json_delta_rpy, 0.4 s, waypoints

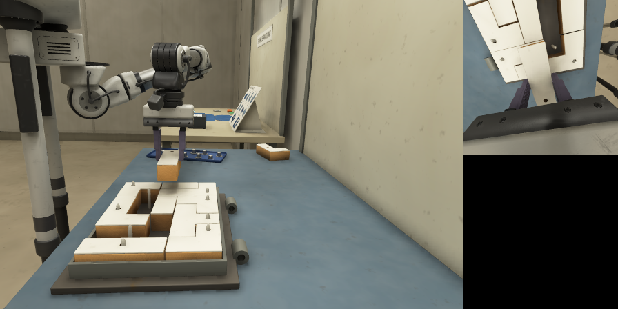R 409 -314 129, 0 0 -100, -94 33 0, 43. Base. Camera 243 -1010 316, 42 87 -25, 91 -42 3

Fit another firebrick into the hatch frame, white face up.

{"arm": {"position": {"x": -72.6, "y": -71.5, "z": -7.2}, "rotation": {"roll": -0.2, "pitch": 0.1, "yaw": -0.3}, "grip": 0.30}, "base": {"forward": -0.2, "left": -0.2, "turn_left": 0.0}}
